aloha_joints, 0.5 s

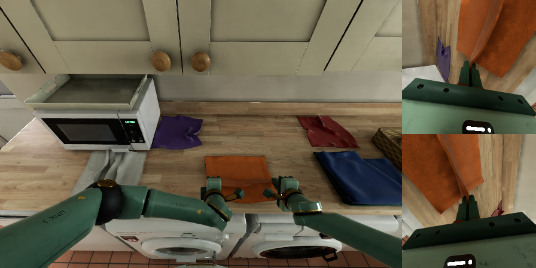R joints 11 53 -56 104 -5 -51 7, 430 -299 986, 79 -1 -62, 62 0 79, 3. L joints 48 2 -106 79 23 -95 46, 429 -44 988, 79 0 -61, -61 0 -79, 3. Torso joints 566. Base. Head 0 46. Camera 97 0 1605, 70 0 -72, 0 -100 0
[0.841, 0.027, -1.848, 1.386, 0.401, -1.656, 0.795, 0.03, 0.194, 0.920, -0.974, 1.821, -0.083, -0.891, 0.116, 0.03, 0.566, 0.000, 0.000, 0.000, 0.001, 0.799]

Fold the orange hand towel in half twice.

[0.792, 0.022, -1.859, 1.387, 0.367, -1.687, 0.826, 0.00, 0.141, 0.922, -0.965, 1.816, -0.157, -0.874, 0.160, 0.00, 0.566, 0.000, 0.000, 0.000, 0.001, 0.800]
